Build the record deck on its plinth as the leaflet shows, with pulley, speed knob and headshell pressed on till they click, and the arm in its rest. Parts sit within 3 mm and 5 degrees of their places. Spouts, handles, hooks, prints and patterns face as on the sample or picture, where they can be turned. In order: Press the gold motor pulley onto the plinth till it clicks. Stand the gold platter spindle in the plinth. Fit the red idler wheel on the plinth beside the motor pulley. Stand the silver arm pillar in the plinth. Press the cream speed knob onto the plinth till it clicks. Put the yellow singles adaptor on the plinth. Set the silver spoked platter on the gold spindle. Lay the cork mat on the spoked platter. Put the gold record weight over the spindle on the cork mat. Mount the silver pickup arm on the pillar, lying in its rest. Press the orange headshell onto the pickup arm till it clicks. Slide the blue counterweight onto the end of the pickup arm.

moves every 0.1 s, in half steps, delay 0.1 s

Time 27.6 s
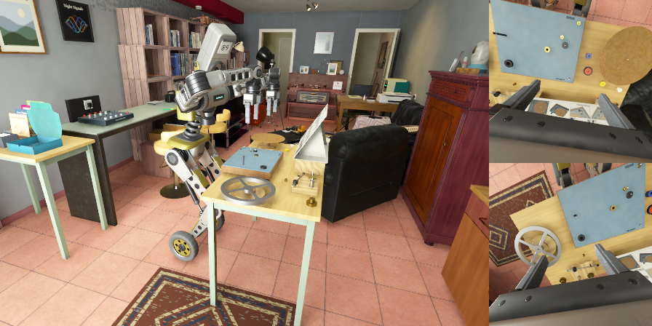C522 R511571564500600500542500591074e456525518 L541574633500600500537500593110e544535704

R554568489500516500500 L506496515501470504500
R561576487500516500500 L506496515501464503500
R561578487500516500500e540526513 L508496515501462503500
R561580487501518498500 L507496517501462504500
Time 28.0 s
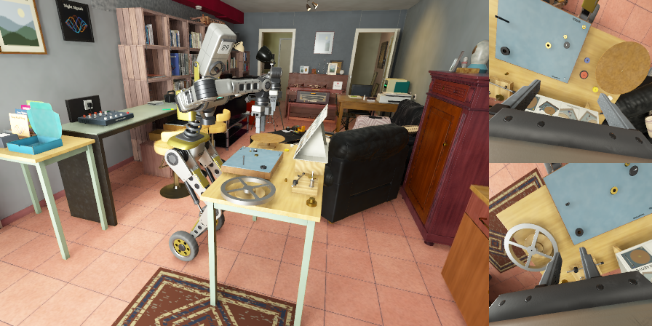C522 R522585561499600500551500586035e464531519 L542573636497600500516500599110e543535706

R561582487499518497500 L507494517500464506500
R559584486498516499500 L508494515501464504500
R559586486500516500500 L506496515499462504500
R559588486501516498500 L506496515499462504500
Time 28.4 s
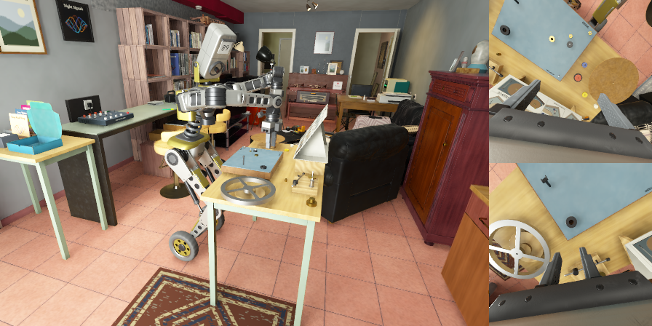C522 R536603559499600500562501578035e474539523 L544572639494600499487500599110e542535709

R557588487501516498500 L508496515499464504500e489492520
R554586489501516498500 L508496515499464504500e489494520
R550576489499514497500 L506496515499462504500
R543564491499510497500 L506498515499462504500
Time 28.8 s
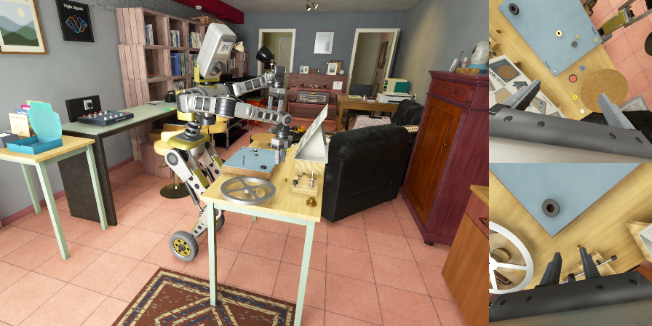C522 R548622556499600501571500570035e483550530 L545571643492600496460500592110e540535714

R529544495501508498500 L508498515497464503500
R518526497 L508496515497464503500
R509512499500502500500 L508496515497464503500
L508498515497462503500
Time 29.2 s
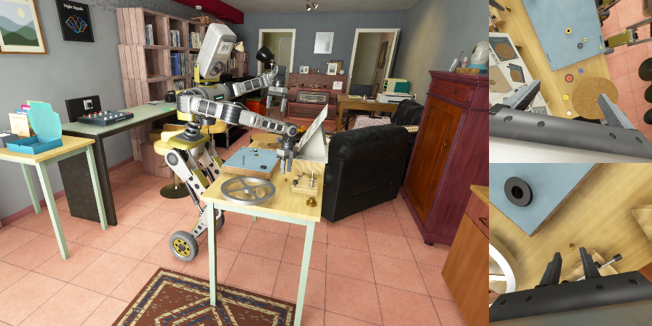C522 R555632554500600500575500566035e488557536 L547571646491599492436500577110e538536718

L508498515497462503500
L508498513497464503500
L508498513497464503500
L508498515497462503500
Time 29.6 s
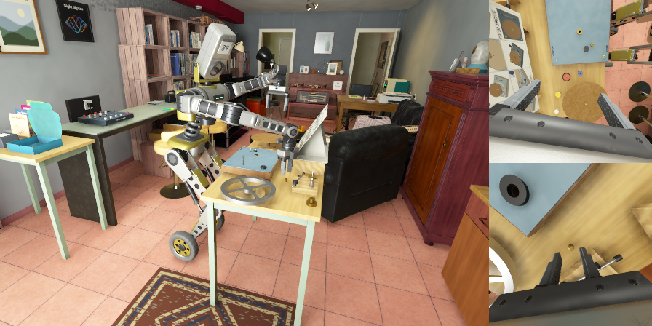C522 R555633554500600500576500566035e488557536 L549570649491599486417500556110e535537723

L508498515497462501500e484498522
L510498514496464501500
L510498514496464501500
L509500516496462501500
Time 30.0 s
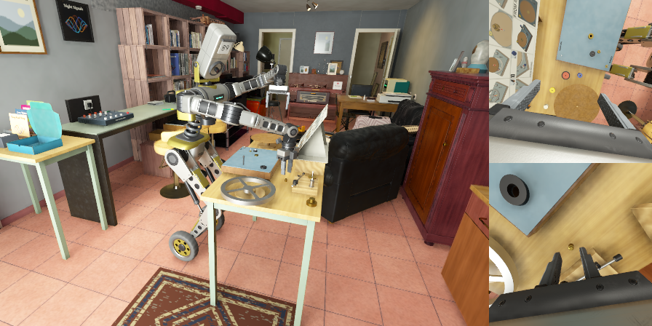C522 R555633554500600500576500566035e488557536 L550570652494598482405500530110e532537728

L510500514496462501500
L510500514496464501500
L509500516496464501500
L508498515496464499500
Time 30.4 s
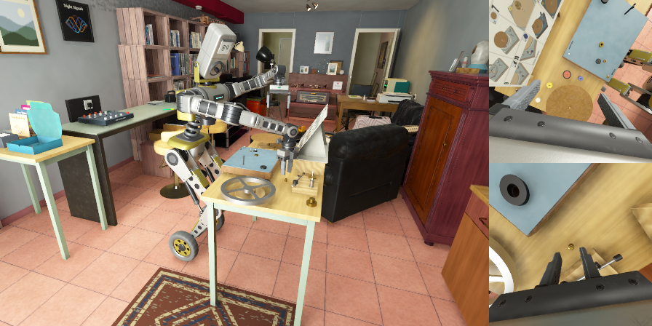C522 R555633554500600500576500566035e488557536 L553570655499597477400500502110e529539732

L508498513496468499500
L509500511498472499500
L506500508498480499500
L503500505498488499500
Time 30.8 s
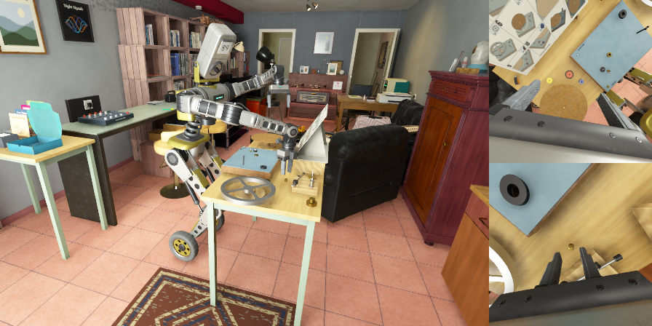C522 R555633554500600500576500566035e488557536 L555570658506597475403500477110e526540735

hold
hold
hold
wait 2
R500506500
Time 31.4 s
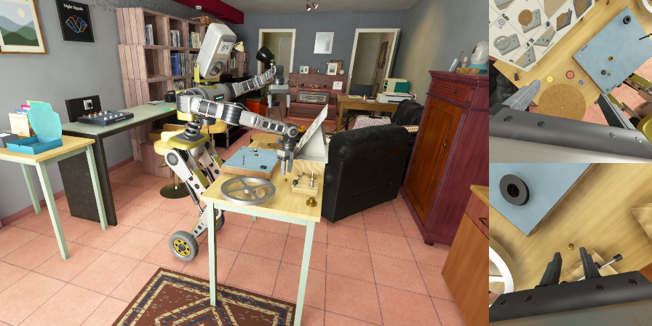C522 R555633554500600500576500566035e488557536 L555570659507597475404500472110e525541736

R502514501
R502526501498500499500
R500532500
R500534500
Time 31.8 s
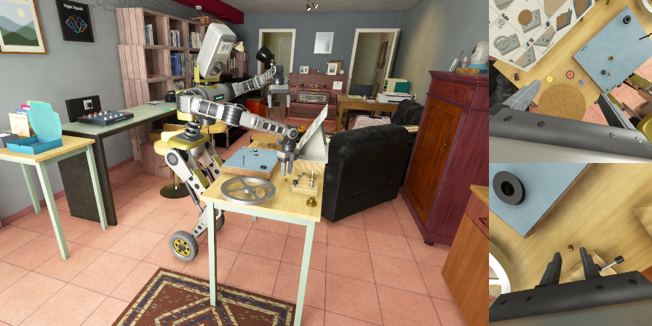C522 R555636555500600500576500566035e489559537 L555570659507597475404500472110e525541736

R501530498
R500520500
R500510500
R500504500
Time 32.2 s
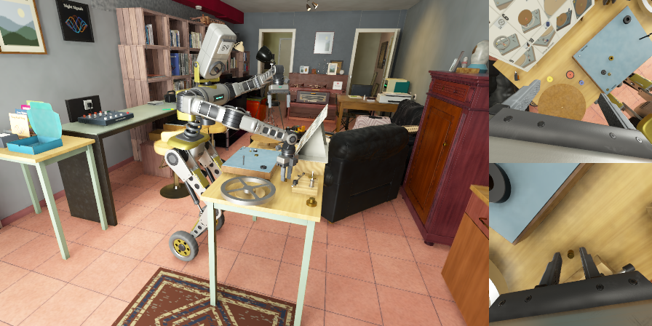C522 R555642554500600500576500566035e489562538 L555570659507597475404500472110e525541736

R500502500
R500500500500500500465
hold
hold
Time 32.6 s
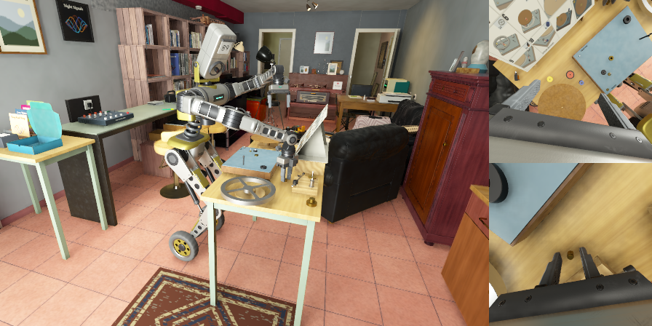C522 R555642555500600500576500566029e489563539 L555570659507597475404500472110e525541736

hold
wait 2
R500492500
R500484500
R499470504
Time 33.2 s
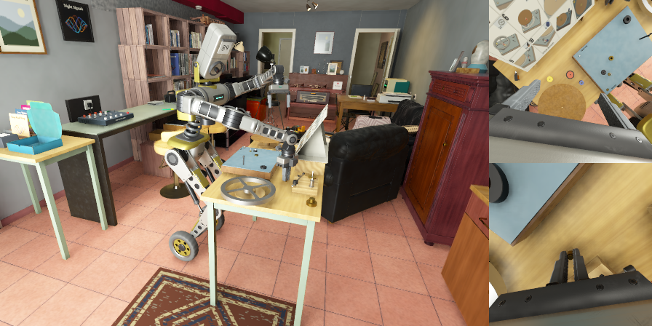C522 R555642554500600500576500566012e489562538 L555570659507597475404500472110e525541736

R496460511500498500500
R489450526500494500500
R480448540500490500500e492460487
R472450558500486500500e495460490
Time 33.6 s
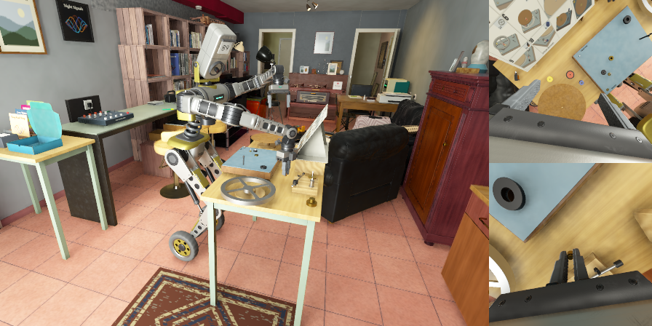C522 R554634557500600499574500567012e488557536 L555570659507597475404500472110e525541736

R466458571502482501500e499466497
R463466580502478501500
R459472583500478500500
R458478587500478500500
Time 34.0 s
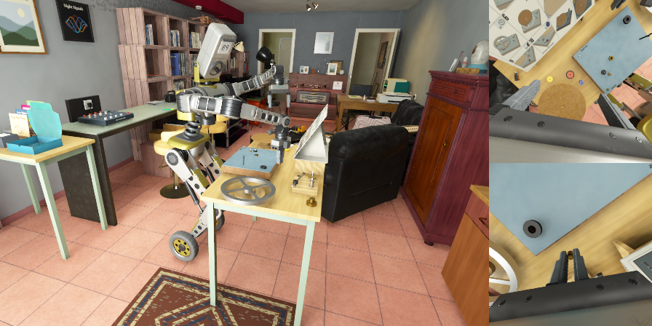C522 R547624572501600500565500576012e487549535 L555569659507597475404500472110e525541736

R457486589501478503500
R459490592501476503500
R459494592500476500500
R457498589500478500500
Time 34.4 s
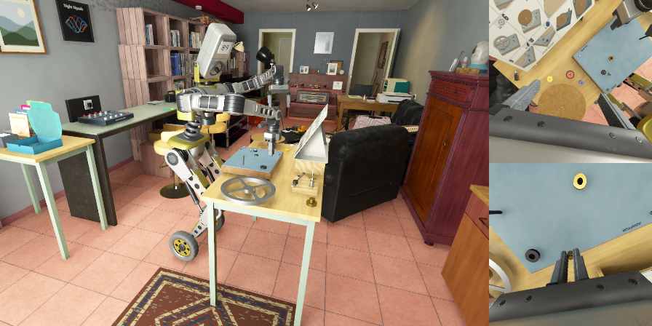C522 R538621591500600500551500586012e491547540 L555570659507597475404500472110e525541736

R457500589500478500500
R459504590502476501500
R461506586502476501500
R464508576500480500500
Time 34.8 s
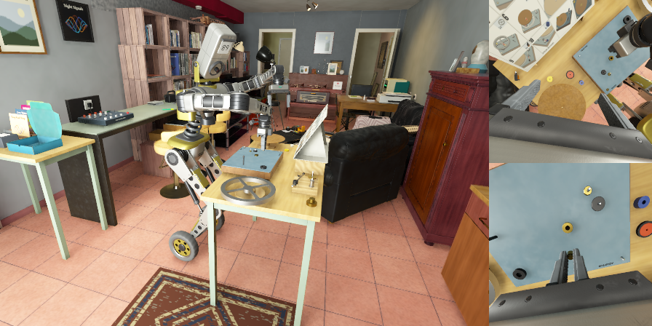C522 R528621611500600500535500594012e496546549 L555570659507597475404500472110e525541736

R470510566500484500500
R477510549502488501500
R484508535502492501500
R491506520500496500500
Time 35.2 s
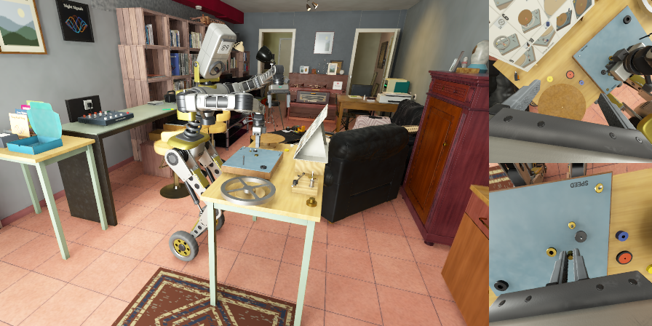C522 R522623625500600500522500597012e500548559 L555570659507597475404500472110e525541736

R497504509
hold
hold
hold
hold
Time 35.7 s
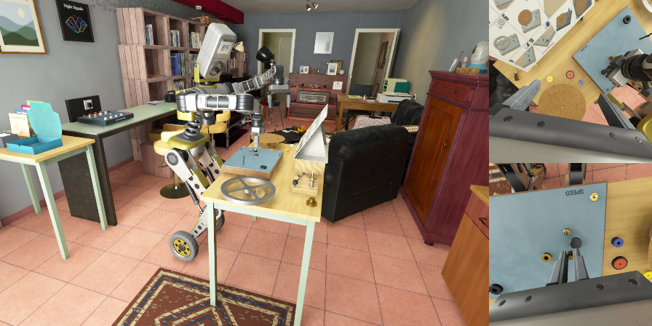C522 R520623628500600500521500598012e501549561 L555570659507597475404500472110e525541736

hold
R499500502
R499502504
R497504509
R496504511
R496506513
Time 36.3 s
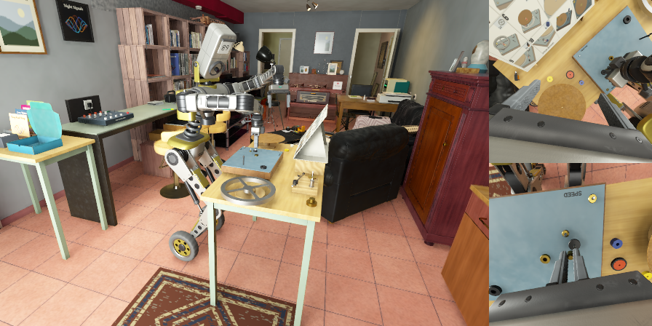C522 R520624629500600500521500598012e501549562 L555570659507597475404500472110e525541736

R496508511
R497510508
R499512504
R497512501e501496504
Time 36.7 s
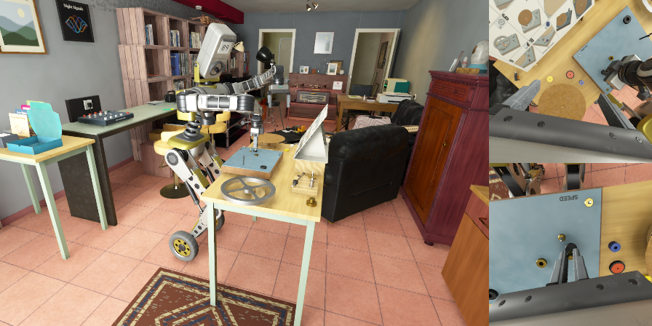C522 R519626631500600500521500598012e502550564 L555570659507597475404500472110e525541736

R498510499e501498504 Le501498498
R498510499
R498512499
hold
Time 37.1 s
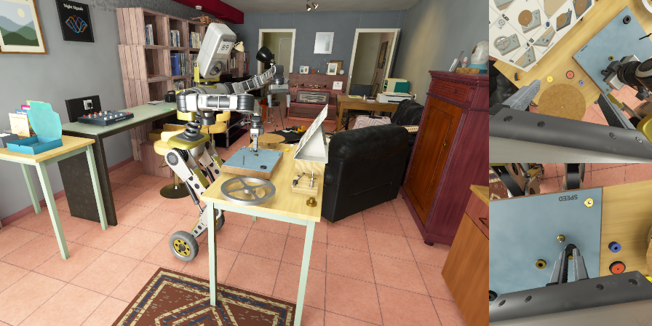C522 R519626631501600500521500598012e502550564 L555569659507597475404500472110e525540736

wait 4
R498508499
hold
R496506499
R497506501
hold
R499506502
R502506501
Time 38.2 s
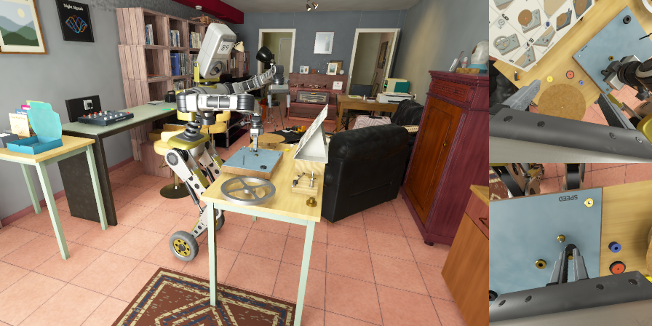C522 R519626631501600500521500598012e502550565 L555569659507597475404500472110e525540736

hold
R501506498
hold
R501506496
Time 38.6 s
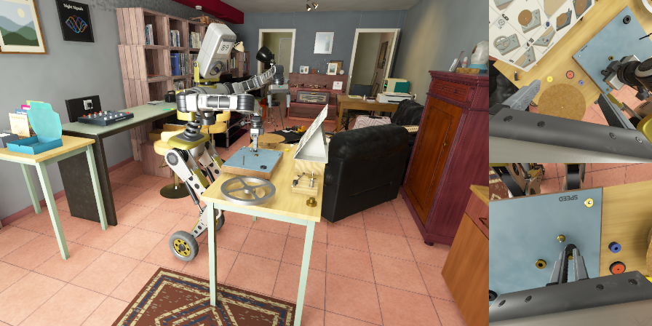C522 R519626631500600500521500598012e502550564 L555569659507597475404500472110e525540736

hold
R499506496
R497506497
hold
R495506496
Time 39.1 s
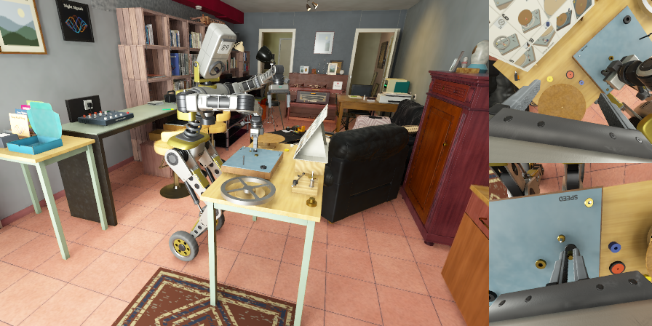C522 R519626631501600501521499598012e502550564 L555570659507597475404500472110e525540736

R496508499
R496506501
R497506503
R498506506
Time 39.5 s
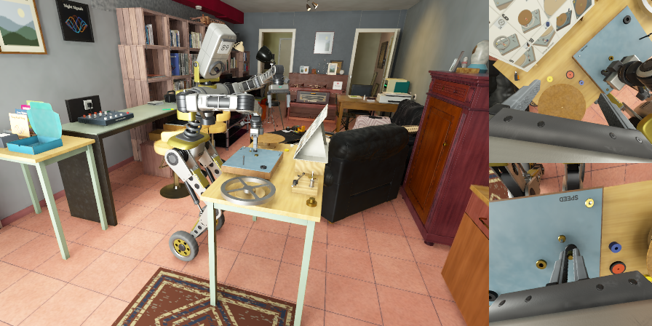C522 R519626631501600500521500598012e502550564 L555570659507597475404500472110e525540736

R500506506
R500504500
R500502500
R500504500
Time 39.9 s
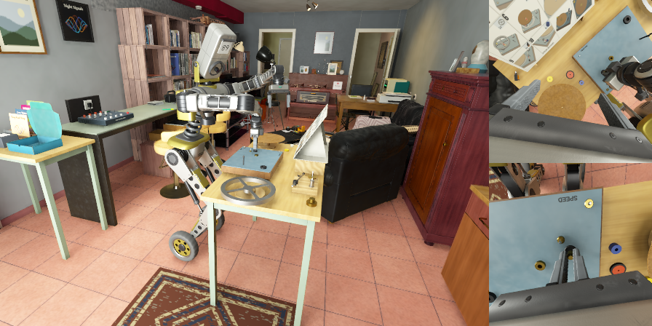C522 R519627632500600500521500598012e502550565 L555570659507597475404500472110e525541736

R500504500
R500506500
R500506500
R500506500
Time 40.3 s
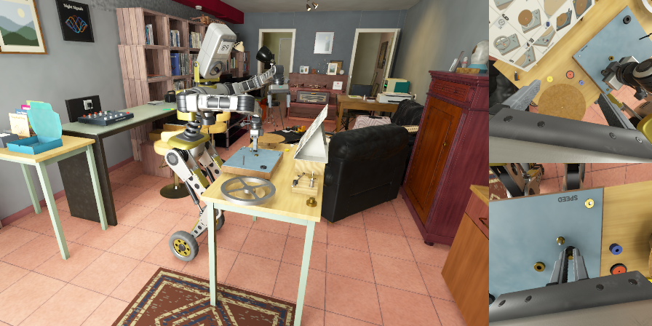C522 R519628632500600500521500598012e502551565 L555569659507597475404500472110e525540736

R500506500
R500508500
R500510500
hold
R498510499
R498508499
hold
R499506497
R500500500500500500500
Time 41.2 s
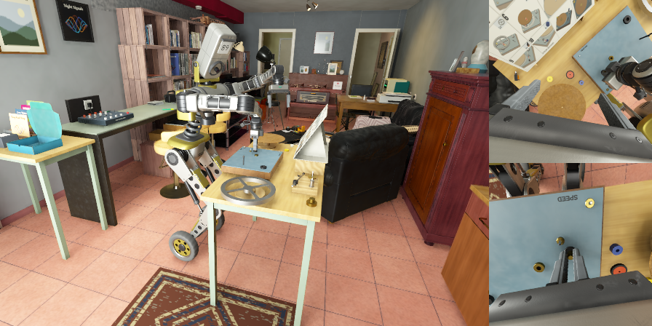C522 R519629632501600500521500598012e502551565 L555570659507597475404500472110e525540736

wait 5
R500502500
R500504500
R500508500
R500514500
R500520500
R500526500
R500530500
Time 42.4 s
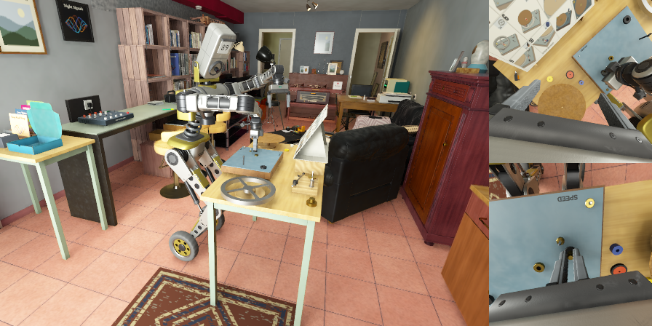C522 R519629632501600500521500598012e502551565 L555569659508597475404500472110e525540736

R500534500
R500536500
R500538500
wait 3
R500520500
R500504500500500500513
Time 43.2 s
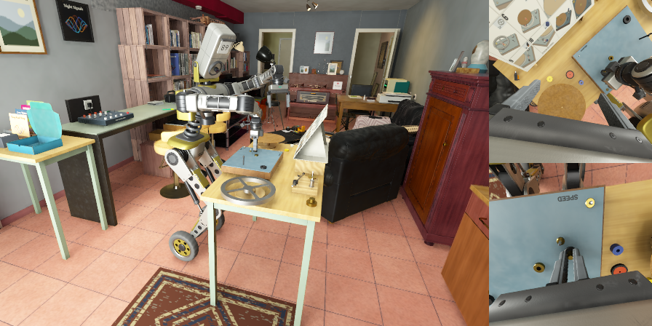C522 R519629632501600500521500598012e502551565 L554569659508597475404500472110e525541736

R500500500
hold
hold
R500498500
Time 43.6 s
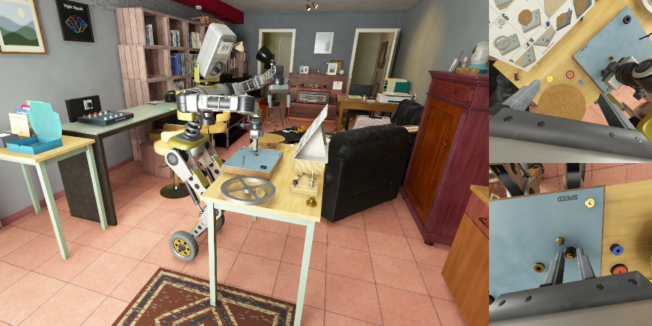C522 R519629632501600500521500598025e502551565 L555569659507597475404500472110e525541736

R500492500
R502482501
R503470497502502501500
R504462493501506503503
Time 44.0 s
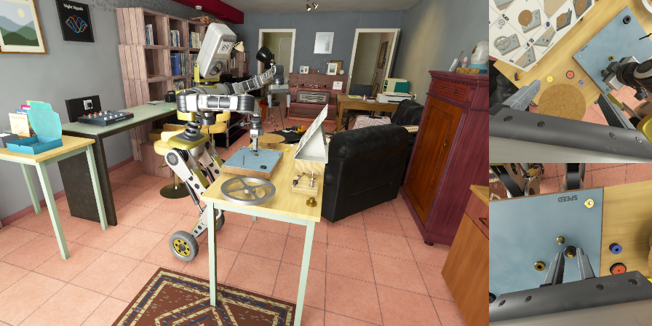C522 R519627632501600500521500598025e502550565 L555569659507597475404500472110e525540736

R510460484501514504500
R516462478503520505500
R521472469502528507500
R525480464503534509500
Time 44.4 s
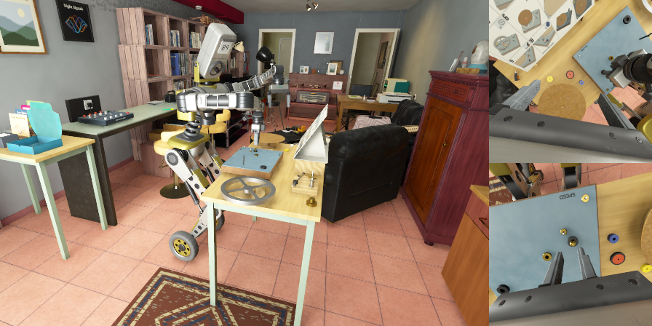C522 R521619629498600501530499595028e501546561 L555569659507597475404500472110e525540736

R527482463505536510500
R527482463506536508500
R528484461504536508500
R528484461504536508500
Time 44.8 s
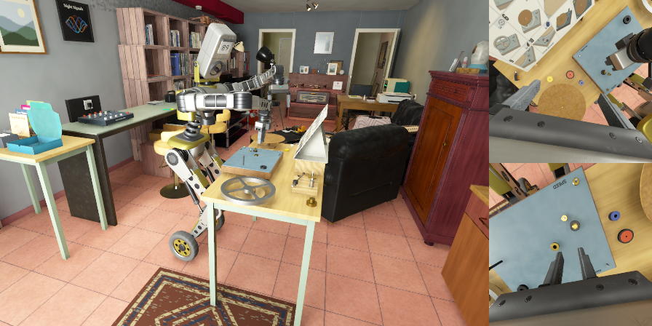C522 R527614621492600506554499584028e498546554 L555569659507597475404500472110e525540736

R527484463506536506500
R527484463508536507500
R529484463508536507500
R529484463506536506500
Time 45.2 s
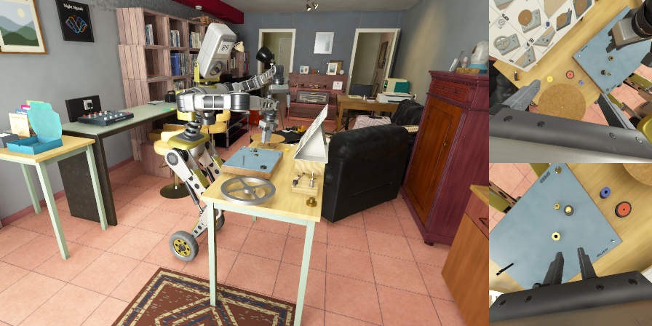C522 R533610612489599513575499566028e496546548 L555569659507597475404500472110e525540736

R529484463507536504500
R530484461509536505500
R530486461509536505500
R530486461509536503500
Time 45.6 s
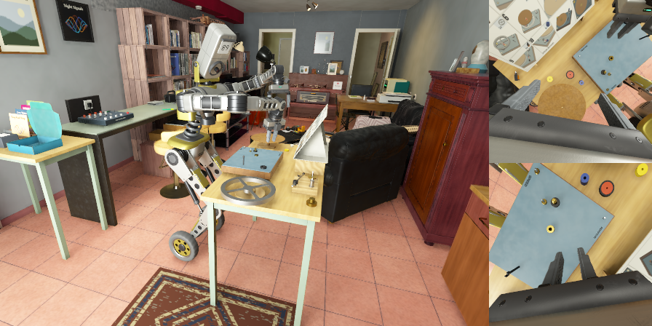C522 R539607604490597522590500543028e493546543 L555569659507597475404500472110e525540736

R531486464510538501500
R532486462510538501500
R532486462508536501500e489494484
R532486462508536501500e487494483
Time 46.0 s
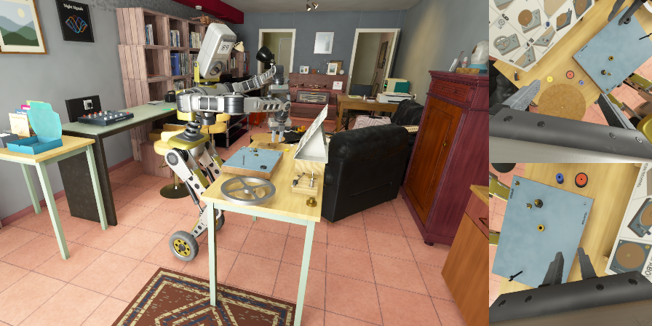C522 R546604596495595531599500516028e489547538 L555569659507597475404500472110e525540736

R534486463510536501500e485500482
R534488463511536499500e485502482
R532488462509536499500
R532488460509536499500
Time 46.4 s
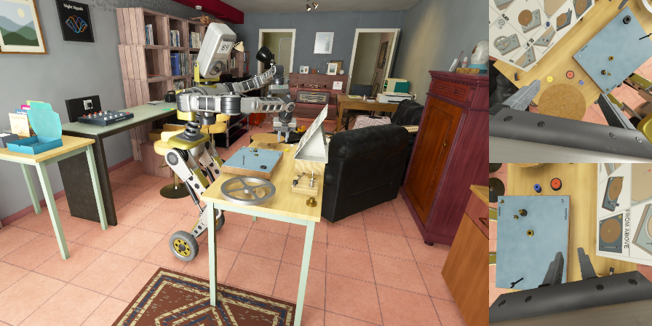C522 R553601588504592538599500489028e487546534 L555570659507597475404500472110e525540736

R534488461509536497500
R534494461509536497500
R534500461508536494500
R535508459508536494500
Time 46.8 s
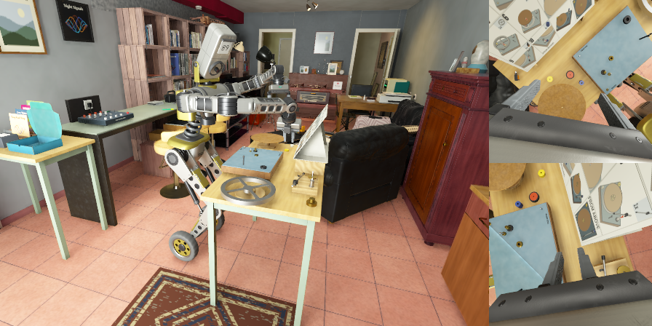C522 R561598579516589542593501462028e484547531 L555569659507597475404500472110e525541736

R533516458508536494500
R533522458508538494500
R533526458508536494500
R535526459506536494500
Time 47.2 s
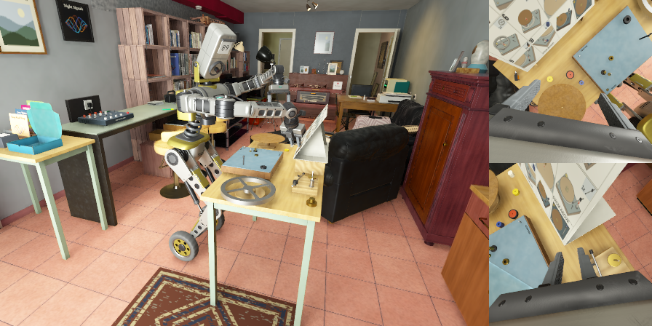C522 R568601570532586541579500438028e481550528 L555570659507597475404500472110e525541736

R535528457505536491500
R534526456505536491500
R534528456505536491500
R534528456505538491500
